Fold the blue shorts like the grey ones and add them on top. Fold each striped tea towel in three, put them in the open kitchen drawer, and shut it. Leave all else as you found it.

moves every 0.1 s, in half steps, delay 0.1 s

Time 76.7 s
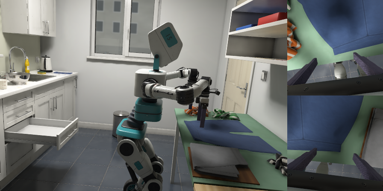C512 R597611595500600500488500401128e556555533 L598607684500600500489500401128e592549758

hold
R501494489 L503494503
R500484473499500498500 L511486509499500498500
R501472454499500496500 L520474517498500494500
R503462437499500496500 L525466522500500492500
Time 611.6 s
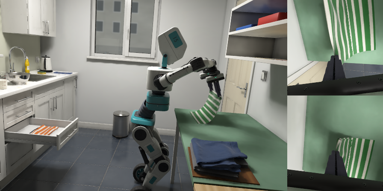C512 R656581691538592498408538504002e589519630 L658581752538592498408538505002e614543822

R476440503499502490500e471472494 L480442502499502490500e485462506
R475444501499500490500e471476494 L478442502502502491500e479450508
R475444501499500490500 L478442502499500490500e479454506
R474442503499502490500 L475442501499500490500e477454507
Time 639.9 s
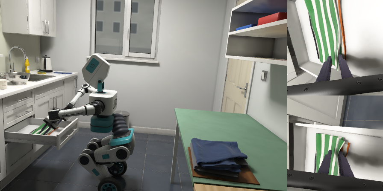C512 R288707803439579505579561494024e355616860 L284707743439579504579561494024e341636668

R522476498500500492500 L522476498500500492500
R526472497499500490500 L527472499499500490500e500474494
R524466497499500490500 L522466498499500490500e500470494
R516462499499500490500 L516464499499500488500
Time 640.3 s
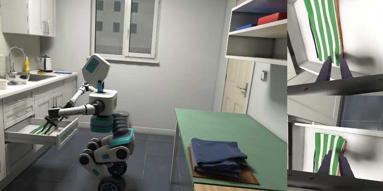C512 R293701803445583504583555494024e357611861 L288701742444583504583556494024e341631667

R512462499499500488500 L512462499499500488500
R510460499499500488500 L510460499499500488500
R508460500499500488500e510468499 L510460499499500488500
R508460500499500490500 L508460500499500490500
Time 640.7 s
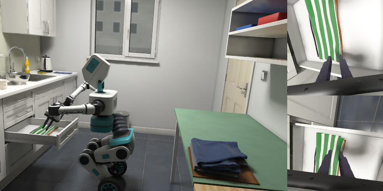C512 R296693803452588503588548493024e360604862 L291692742452588503588548493024e341625667

R508460500500500492500 L508460500500500492500
R508458500500500492500 L508460500500500492500
R506458500500500492500 L508458498500500494500
R508460500500500494500 L506458500500500494500
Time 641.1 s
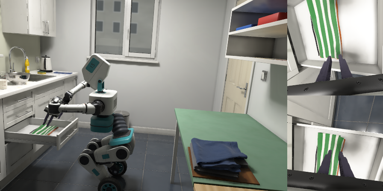C512 R297684803458591503590542493024e362600862 L293683742458590504590543493024e341621667

R508458498500500494500 L506458500498500494500
R506460500500500494500 L506460500498500494500
R504466499500500494500 L506468498498500494500
R504476499 L506476498501500496500e501482504
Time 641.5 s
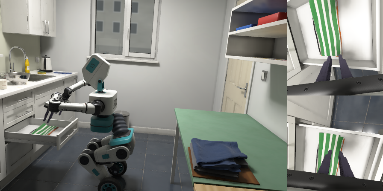C512 R299675802462592503592538493024e364597863 L294675742462592503592539493024e341617668

R504486499 L504486501
R502496499 L500496500500500500500
hold
hold
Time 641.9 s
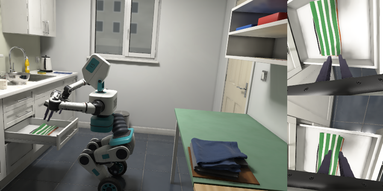C512 R299673802463593503592538493024e364596862 L295673742462593503592538493024e342615668

R513500496499500498497 L504494491
R532498489499500498495 L508486479501500502500
R548496480499502496500 L511480468500500506500
R558496477e507482496 L514478461500500506500
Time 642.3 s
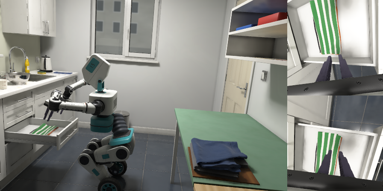C512 R305673800464593503593536493023e365595863 L296671738460592503592540493024e344615664

R564496475500500494493e506480492 L514474456500500506500
R564494475500500494494e507482494 L514474456500500506500
R564496475498500494500 L515476458500500506500
R564498475498500494497 L514474456502500506500
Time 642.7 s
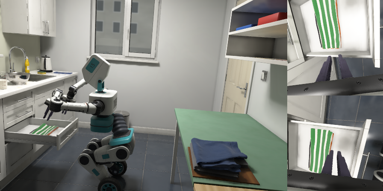C512 R319672795467594502594533492013e366591862 L299665728456590503589544493024e350613654

R561504474 L514474454502500508500
R559512475501500496500 L513476452500500508500
R557522475500500494500 L510478449498500509500
R557530475500500494490e487492477 L508478448501500510500
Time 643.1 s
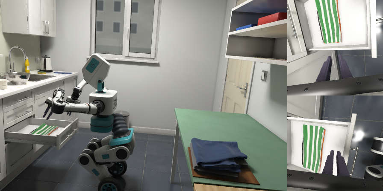C512 R332674789470595503595530492010e365589859 L302660718450587504586550493024e358614644

R557534475498500494500 L507478446501500510500
R554534478498500494500 L508478448501500510500
R546540480 L508480454500500508500
R535546484 L507482458500500508500
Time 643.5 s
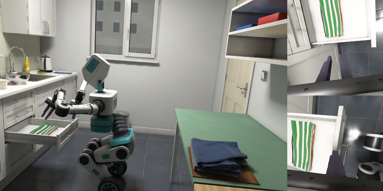C512 R344682784473596502596527492000e361589853 L304655707443582505582557493024e369616635

R522556490499500498500 L505486467500500508500
R512562492 L503490474500500506500
R508554493e476524476 L501492483499500504500
R505540496 L501494487
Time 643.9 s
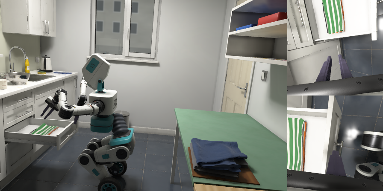C512 R347694782474597502596526492000e355595847 L305653701439579505579561493024e375617631

R504522499 L502496493501500502500
hold
L500500500
hold
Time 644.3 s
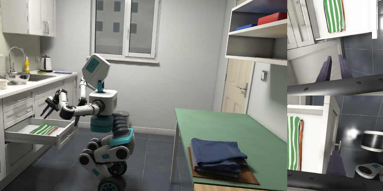C512 R348697782474597502596526492000e354596846 L305652700439579505578562493024e377617630

R498498501
R492494500
R485492500501500502500
R484494501
R484498503501500502500
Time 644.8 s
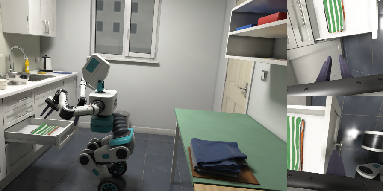C512 R346696782473596502596527492000e355596847 L305652700439579505579562493024e377617630

R484500503501500502500
R484500501501500504500
R482500501
R480500502501500502500
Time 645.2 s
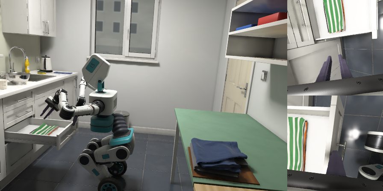C512 R342696783472596503596529492000e355596847 L305652700439579505579562493024e377617630

R472500504499500504500
R466500504500500506500
R462500505500500506500
R456500505502500508500
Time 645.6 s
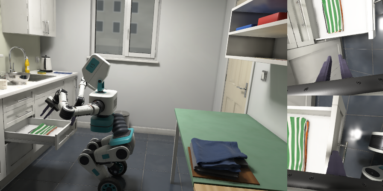C512 R337696783470595502595531493000e355597848 L305652700439579505579562493024e377617630

R450502506501502510500e498498494
R445502505501502512500
R443502506501500512500
R440502507501500512500
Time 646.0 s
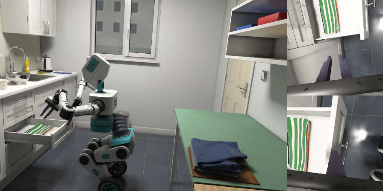C512 R327696784463593503593537492000e354597848 L305652700439579505578562493024e377617630

R438502508501500512500
R438502508501500512500
R438502508501500512500
R438502508501502512500
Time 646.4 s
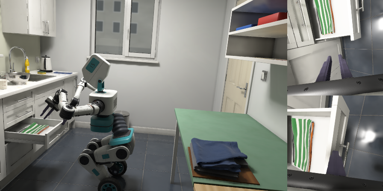C512 R314696785455589503589545493000e353600848 L305652700439579505579562493024e377617630

R438502508502502514500e494504487
R438502508502500514500
R437500506501500512500
R437500506501500512500
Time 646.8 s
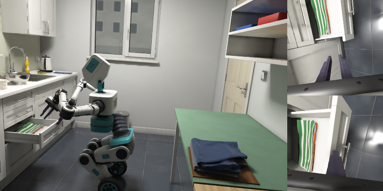C512 R301697786447585504584553493000e352601846 L305652700439579505579562493024e377617630

R437500506501500512500
R437502506501500512500
R438502508502500514500
R440502507501502512500e492510488
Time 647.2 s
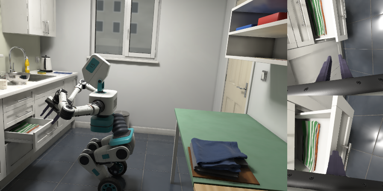C512 R287697787440580505579560494000e350605844 L305652700439579505578562493024e377617630

R440500507501502512500
R439500505501500512500
R439502505499500513500
R439502505499500513500
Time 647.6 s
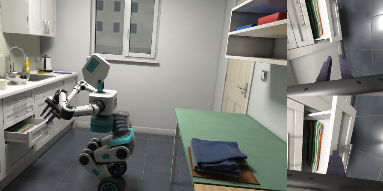C512 R274697788433574506574567494000e348608841 L305652700439579505579562493024e377617630

R440502507501500512500
R440500507501500512500
R440502507501500512500e490520480
R440502507501500512500e490522478
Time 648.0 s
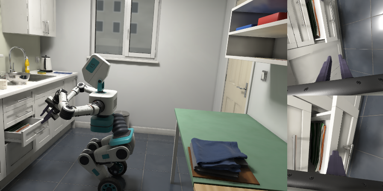C512 R261697789427568506567574495000e346613838 L305652700439579505579562493024e377617630

R442502506501500512500e492520479
R443500506501500512500e492524479
R447500505501502510500
R451500504500502508500
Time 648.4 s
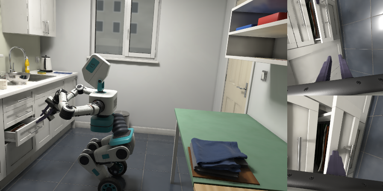C512 R249697790421561506561579496000e345618833 L305652700439579505579562493024e377617630

R454500505500500508500
R457500504500498508500
R461502503500500508500
R463502502500500508500
